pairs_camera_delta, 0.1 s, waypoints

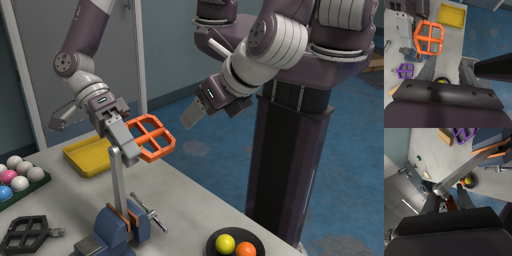R -117 53 645, 56 81 -19, -23 37 90, 42. L 15 -25 637, -45 42 78, 72 -35 60, 55. Base. Camera 614, 1 -86 -51

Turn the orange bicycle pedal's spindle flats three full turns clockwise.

R: position x=-5 y=+2 z=+7 rotation rx=+21.4 ry=-10.7 rz=+17.5 | L: position x=+0 y=+0 z=+0 rotation rx=+0.3 ry=+0.3 rz=+0.2 | base forward=+0 left=+0 turn_left=+0.0
